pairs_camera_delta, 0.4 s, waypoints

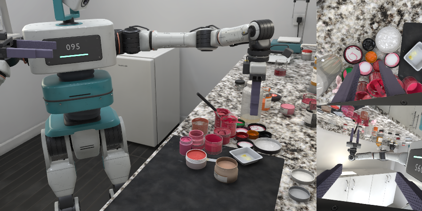R -333 -174 901, 97 -1 26, -24 -36 90, 128. L 323 10 984, 4 93 37, -29 37 -88, 45. Camera 508, -3 -92 -39

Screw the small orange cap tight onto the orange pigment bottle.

R: position x=+0 y=+0 z=+0 rotation rx=+0.0 ry=-0.1 rz=+0.0 | L: position x=+5 y=+82 z=+24 rotation rx=+0.9 ry=-1.1 rz=-0.1
